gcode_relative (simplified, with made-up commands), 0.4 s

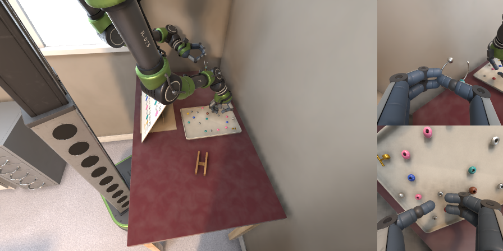R 541 -187 27, 0 0 -100, -62 79 0, 16, tips 0 -17 129, 12 16 130, -12 16 131. L 629 64 231, 63 -77 -14, -72 -51 -47, 0, tips 0 3 129, 12 -6 132, -12 -7 132. Base. Camera -38 -600 732, 42 49 -77, 78 -63 2

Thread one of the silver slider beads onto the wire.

T1 G91 G1 X-0.1 Y0.4 Z-19.7 A-1.3 B-0.9 C0.0 S16.1
T2 M100 (thumb) 0.0 -1.8 -1.0
T2 M100 (index) 0.0 2.1 -1.1
T2 M100 (middle) 0.0 1.1 -1.0
